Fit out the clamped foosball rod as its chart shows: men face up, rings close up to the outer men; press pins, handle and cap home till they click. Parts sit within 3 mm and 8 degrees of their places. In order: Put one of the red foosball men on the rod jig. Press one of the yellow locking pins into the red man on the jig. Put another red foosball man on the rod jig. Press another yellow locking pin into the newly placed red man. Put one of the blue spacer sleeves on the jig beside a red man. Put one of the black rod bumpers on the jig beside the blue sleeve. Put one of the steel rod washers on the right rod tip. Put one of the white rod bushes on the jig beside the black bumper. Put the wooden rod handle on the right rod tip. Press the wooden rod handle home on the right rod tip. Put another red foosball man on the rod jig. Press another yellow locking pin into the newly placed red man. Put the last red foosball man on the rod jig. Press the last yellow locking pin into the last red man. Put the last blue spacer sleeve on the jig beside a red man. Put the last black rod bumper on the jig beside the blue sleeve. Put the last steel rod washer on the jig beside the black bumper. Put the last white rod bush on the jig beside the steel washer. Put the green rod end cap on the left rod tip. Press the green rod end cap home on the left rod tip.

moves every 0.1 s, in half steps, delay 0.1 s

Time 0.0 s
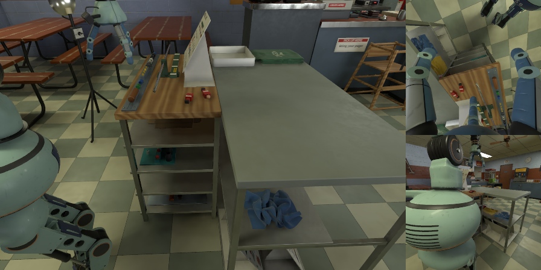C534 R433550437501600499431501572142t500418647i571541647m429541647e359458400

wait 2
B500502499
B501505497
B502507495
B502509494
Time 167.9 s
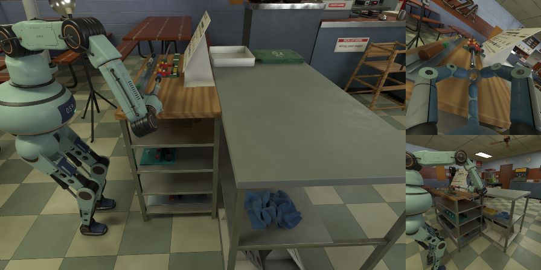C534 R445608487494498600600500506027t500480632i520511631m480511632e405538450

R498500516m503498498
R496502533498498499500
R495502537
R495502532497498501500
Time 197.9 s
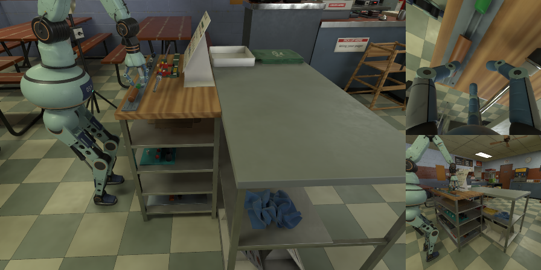C534 R421609521504600501600496504054t500465647i531518647m470517647e371474538

R469520487500500506500
R483510494
hold
hold
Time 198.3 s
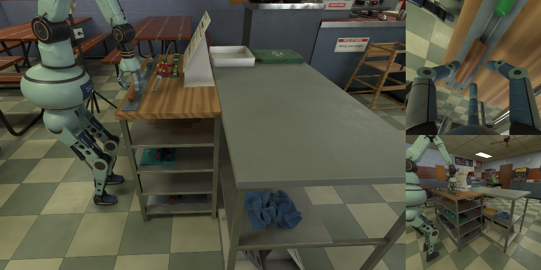C534 R415613519500600500600500504054t500465647i531518647m470518647e373475536

hold
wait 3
R501520498500498500500
R501538496
R501540496498498499500
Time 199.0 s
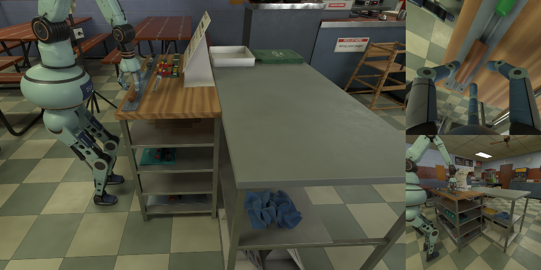C534 R415616519500600500600500505054t500465647i531518647m470518647e376478534

R501530498
R499518502
hold
hold
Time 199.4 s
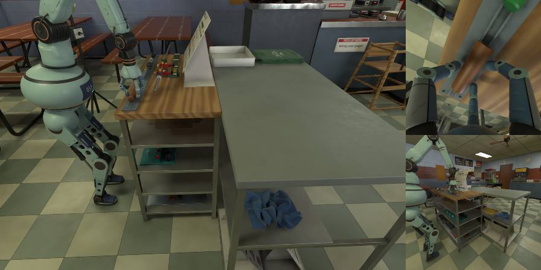C534 R415621518500600500600500505054t500465647i531518647m470518647e379480534

Rt500505500i496497500m505497500
hold
Rt500505500i496497500m505497500
Rt500499500i496498500m505497500
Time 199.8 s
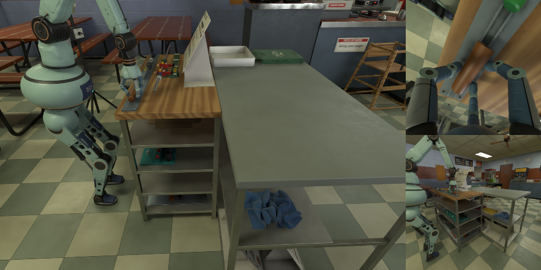C534 R415621518500600500600500505046t500469647i527515647m474515647e379480534

Rt500499500i496498500m505497500
Ri496498500m505497500
Ri496498500m505497500
Ri496498500m501500500
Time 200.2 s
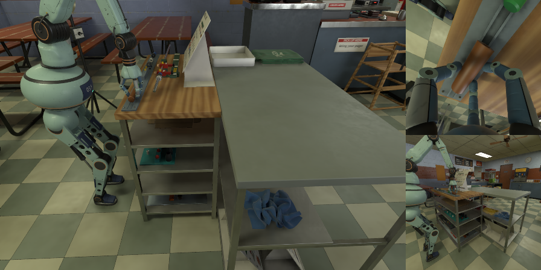C534 R415621518500600500600500506040t500467647i523513647m479513647e379480534

Ri496497500
Ri496497500m499500499
Ri495497500
Rt500502500i498498499m503497499
Rt500506498i494496497m508495497
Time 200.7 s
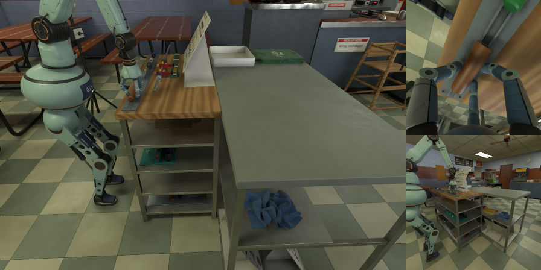C534 R415621518500600500600500505038t500467647i520512647m479513647e379480534

Rt500510497i491493495m512493495
Rt500512496i489492494m511493495
Rt500512496i492492495
Rt500513496i496493497m503493498
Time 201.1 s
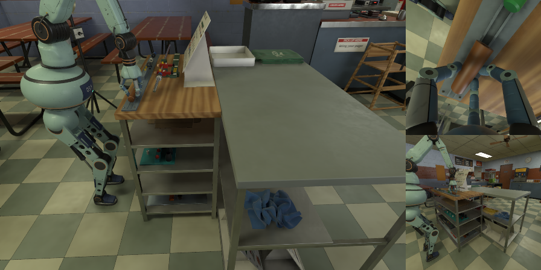C534 R415621518500600500600500505027t500468646i513510644m487511644e379480534

Rt500511497i499493499m500493499
Ri499492499m500492499
hold
Ri500491498
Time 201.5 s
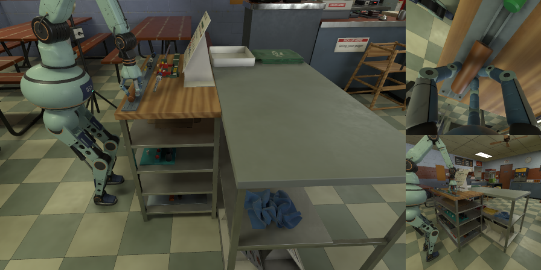C534 R415621518500600500600500506027t500467647i513510645m487510644e379480534

R501496498
R501478496t500512496m500492499
R506460489
R522462463501500496500t500513496i501492498m498492499
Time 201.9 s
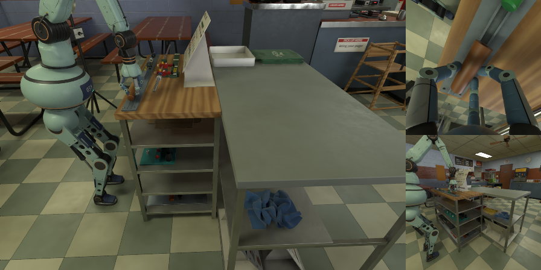C534 R416616517500600500600500505027t500467647i513509645m487509645e376478534

R538474435500502494500
R546484419501502492500
R549488418501502492500
R546490419499502491500
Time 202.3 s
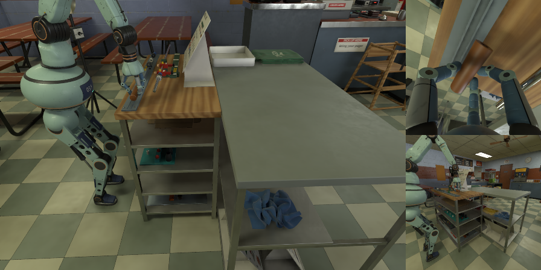C534 R425612501506600501600494504027t500467647i513509644m487509645e376480527

R549488418499502491500
R546488419499502491500
R547488421499502491500
R555486435499502491500
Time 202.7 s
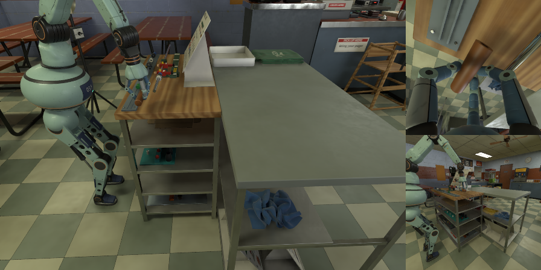C534 R436609483512599500599488503027t500467647i513509644m486509645e378485519

R561486456499502491500
R552486480499502491500
R538490501
R519494505
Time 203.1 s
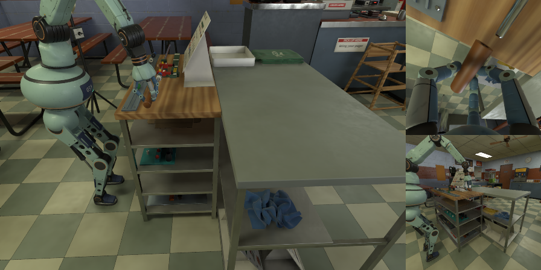C534 R447607478517599500599483501027t500467647i513509644m486509645e381489516

R508498503
R500500500501500498500
hold
hold
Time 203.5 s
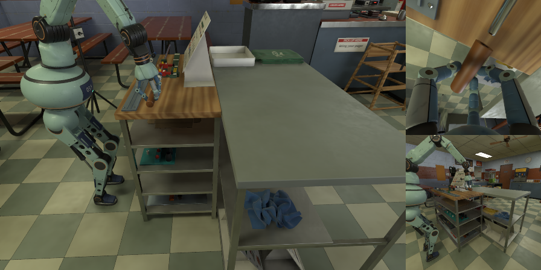C534 R448607478517598500598483501027t500467647i513509644m486509645e381489516

hold
hold
R500498513497500501500
R498498523496498501500t500514495i502493499
R498498523
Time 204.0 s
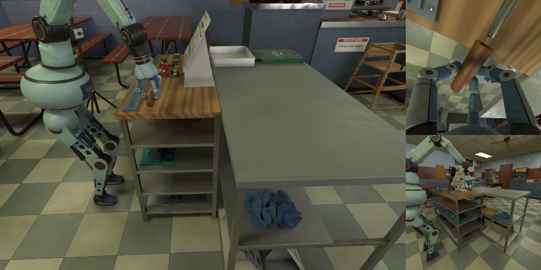C534 R448606480517598498598483502027t500467647i513509644m486509645e381488518

R498500518
R499500515
R500500511
R500500506
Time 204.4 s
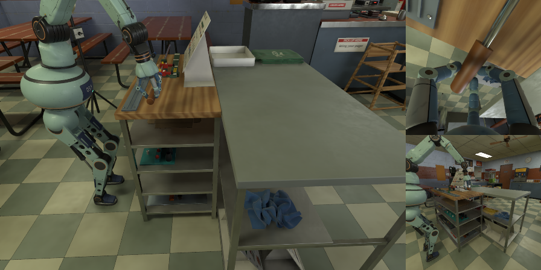C534 R448606484518598498598483503027t500467647i513509644m486509645e381487520

Rt500512496i494495496m507495496
hold
hold
R500500519
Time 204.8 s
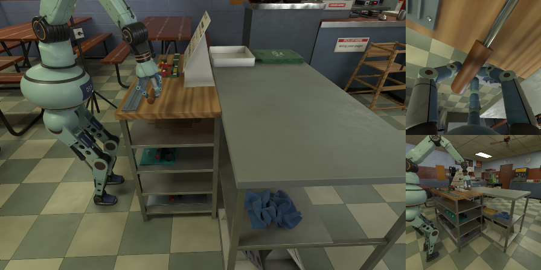C534 R448606484517598498598483503026t500467647i512510644m488510644e381487520

R499500538i496494497m504493497
R498500552
R497500556
R498498546
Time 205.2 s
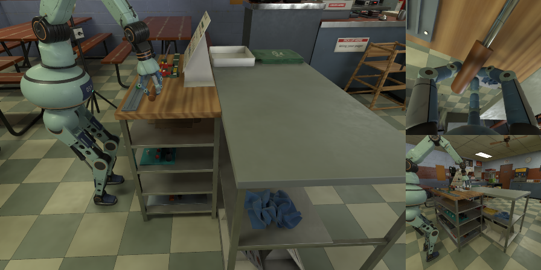C534 R447606494518598498598482503026t500468646i512510643m488510644e380484525

R499500532
R498500516
Ri497493498
hold
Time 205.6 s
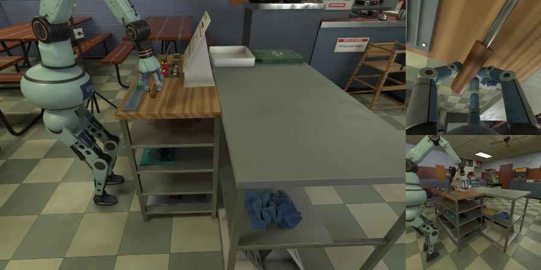C534 R447606499518598498598482503026t500468646i512510643m488510644e380483527

R500500500m503492498
Rt500509498i497495498m503495498
Rt500503499i499498499m501498499
Rt500499500i501501500m499501500
Rt500497500i503502500m497502500
